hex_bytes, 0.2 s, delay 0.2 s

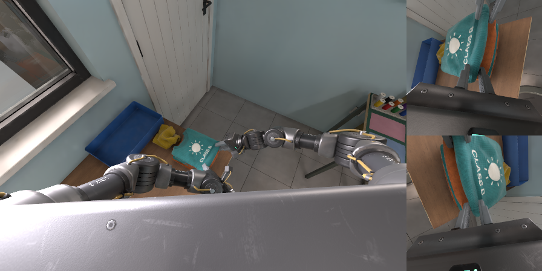R 82 755 348, -70 69 17, -61 -71 36, 21. L 16 756 237, -28 62 73, 61 71 -36, 21. Base. Camera 854, 0 88 48, 100 0 0

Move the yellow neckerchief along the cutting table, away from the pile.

8037D6774800800800CFA83182A77F808843802CF2800800800
